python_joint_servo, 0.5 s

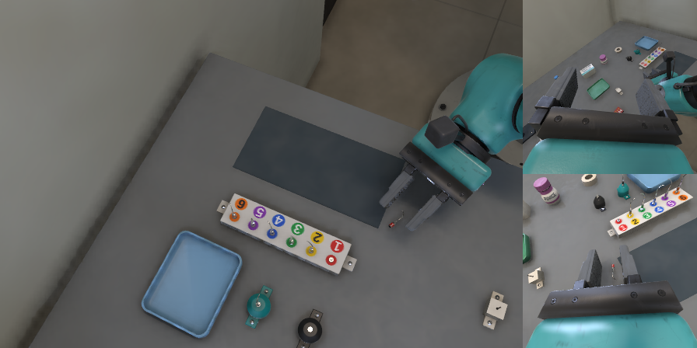R joints -28 66 91 36 -44 143, 735 96 46, 90 16 -41, 18 -98 0, 32. L joints -10 15 138 14 -49 127, 559 246 293, 97 -7 -24, -17 -89 -42, 94. Camera 968 188 656, -17 -35 -92, -83 55 -6
right.servo_j([-0.484, 1.161, 1.584, 0.630, -0.770, 2.493])
right.gripper.move(0.032)
left.servo_j([-0.168, 0.266, 2.408, 0.243, -0.858, 2.216])
left.gripper.move(0.094)

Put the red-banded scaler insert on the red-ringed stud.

right.servo_j([-0.494, 1.211, 1.511, 0.778, -0.827, 2.435])
right.gripper.move(0.022)
